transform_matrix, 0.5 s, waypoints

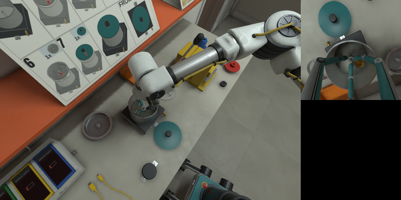R 658 -123 92, -1 0 -100, 90 44 -1, 23, tips 0 -19 199, 15 9 198, -15 9 198. Camera 508 110 725, 20 -40 -89, -84 -53 5
matrix: -0.442 0.897 -0.007 0.658 0.897 0.442 0.001 -0.123 0.004 -0.006 -1.000 0.092; gripper: 0.023; thumb: 0.000 -0.019 0.199; index: 0.015 0.009 0.198; middle: -0.015 0.009 0.198

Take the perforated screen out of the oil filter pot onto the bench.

matrix: -0.451 0.893 -0.006 0.658 0.893 0.451 0.002 -0.123 0.005 -0.005 -1.000 0.078; gripper: 0.029; thumb: 0.000 -0.021 0.200; index: 0.018 0.010 0.200; middle: -0.018 0.010 0.200
